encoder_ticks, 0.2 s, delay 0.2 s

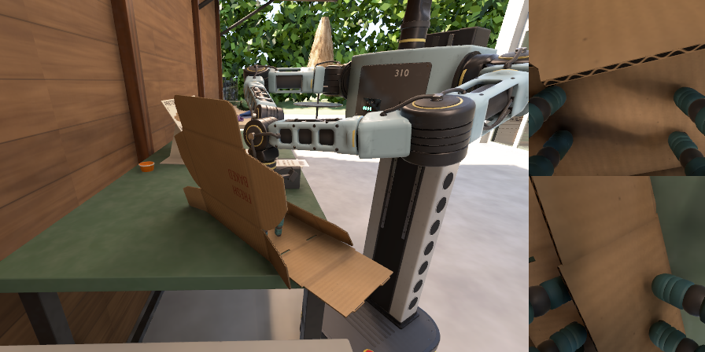R joints 91 43 -110 115 73 -71 -96, 439 -142 813, 17 -2 -99, -97 15 -17, 41, tips 19 -29 113, 19 29 113, -19 30 114, -19 -28 113. L joints 75 7 -90 72 76 -84 -29, 483 -26 797, 0 -1 -100, 9 100 -1, 74, tips 19 47 131, 19 -43 131, -19 -42 131, -19 48 131. Torso joints 639. Base. Camera 760 442 1122, -48 -80 -35, -86 51 1
3088,2542,802,3356,2877,1237,959,41,19,-29,113,19,29,113,-19,30,114,-19,-28,113,2899,2124,1028,2870,2912,1095,1717,74,19,47,131,19,-43,131,-19,-42,131,-19,48,131,639,0,0,2048

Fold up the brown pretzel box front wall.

3102,2524,820,3302,2922,1255,764,41,19,-29,113,19,29,113,-19,27,113,-19,-28,113,2891,2116,1019,2860,2906,1100,1714,76,19,45,131,19,-46,131,-19,-46,131,-19,46,131,638,0,0,2048
